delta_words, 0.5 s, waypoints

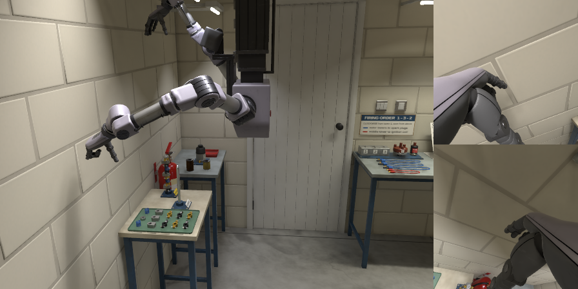R -315 -63 1869, -3 100 -1, -92 -3 40, 96, tips 15 -12 123, 26 105 124, 5 106 125, -16 106 122, -40 102 103. L -465 422 1264, -4 97 25, 100 5 -3, 72, tips 15 12 123, 26 -105 125, 5 -44 74, -11 -40 66, -27 -38 60. Base. Camera 912, -1 28 96, 100 2 0

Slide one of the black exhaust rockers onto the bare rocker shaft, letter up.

R right 0 L right 75 down 180 near 34 tipaway 9 ccw 12 tipleft 1 close 1t500500500i500501500m500500500r500500500l500500500
